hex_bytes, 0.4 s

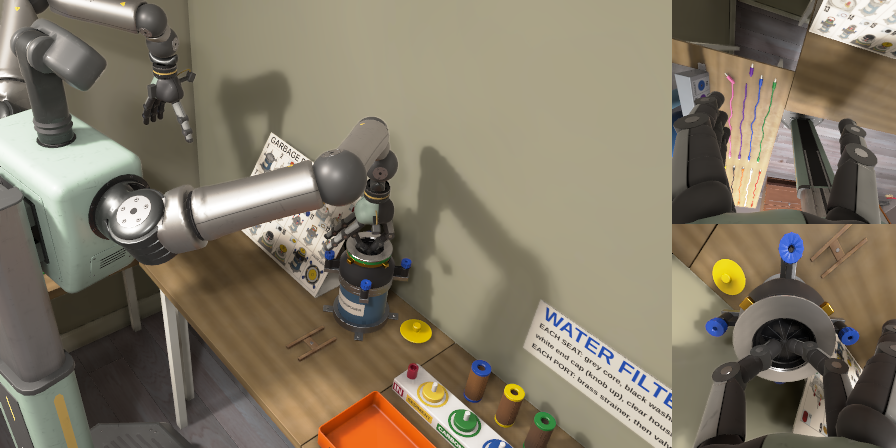R 154 971 1207, 0 100 1, -100 0 -6, 5, tips 0 -13 144, 23 103 129, 0 10 146, -23 101 130. L -380 852 1516, 0 100 -1, 76 -1 -65, 126, tips 0 76 145, 23 -74 147, 0 -74 147, -23 -74 147. Base. Camera 1201, 4 60 80, 100 -7 0

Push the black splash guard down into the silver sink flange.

7F97EC721800800800B5080074D80A8008008008008B78008008067EF810804806800800800000800800800800800800800800800800800800800800800
